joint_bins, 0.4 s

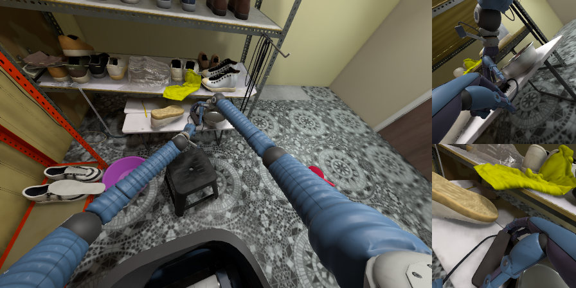R joints 69 26 -38 60 64 -52 7, 998 -233 31, -10 43 -90, 98 17 -3, 116, tips 16 -34 135, 23 103 142, 6 104 142, -10 99 137. L joints 60 8 -60 76 -6 -30 49, 878 -197 -6, 41 -31 -86, -75 41 -51, 0, tips 17 -34 144, 16 -45 143, 6 -36 77, -9 -33 62. Torso joints 63. Camera 254 -33 752, 53 -30 -79, -31 -94 14

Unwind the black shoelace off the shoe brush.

128 128 128 128 128 128 128 236 127 127 127 128 128 128 128 128 128 128 128 128 126 132 128 138 129 122 127 0 128 128 128 128 128 128 128 128 127 128 126 125 128
